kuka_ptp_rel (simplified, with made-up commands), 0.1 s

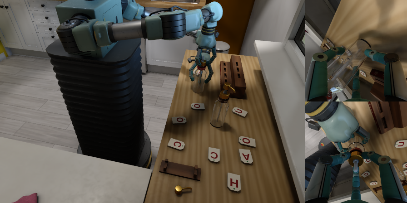R joints 100 -4 -101 66 -107 100 -82, 531 91 180, 0 0 -100, 50 -87 0, 31, tips 0 -24 146, 20 12 146, -20 11 146. L joints 58 39 -66 84 -99 78 97, 531 107 57, -3 -69 -72, 3 72 -69, 59, tips 0 32 145, 34 -20 146, -35 -20 146. Torso joints 363. Base. Camera 513 -875 701, -19 74 -64, 97 24 0

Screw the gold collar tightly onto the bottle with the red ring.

R: PTP_REL {A1 -0.96, A2 0.21, A3 1.43, A4 0.21, A5 -2.02, A6 1.13, A7 12.25}
R: GRIP(16.1)
L: GRIP(43.2)
L: SET_middle({middle_x 1.0, middle_y -0.1, middle_z 0.0})
